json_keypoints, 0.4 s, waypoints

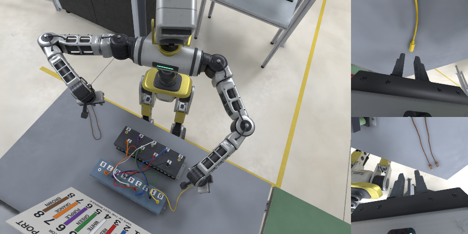R 260 -303 180, -29 -2 -96, 33 -94 -8, 25. L 503 308 59, -11 41 -90, -97 -26 0, 23. Base. Camera 717 92 1102, -46 0 -89, -19 98 9
{"right": {"points": [294.6, -300.6, 295.3, 252.2, -281.4, 182.4, 267.2, -324.2, 178.6]}, "left": {"points": [515.6, 259.0, 168.0, 481.5, 302.8, 59.4, 523.5, 314.0, 59.4]}, "base": [0.0, 0.0, 0.000]}

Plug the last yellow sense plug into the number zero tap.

{"right": {"points": [218.8, -385.5, 201.5, 164.2, -397.0, 92.8, 191.4, -433.4, 92.5]}, "base": [0.0, -0.1, 0.000]}
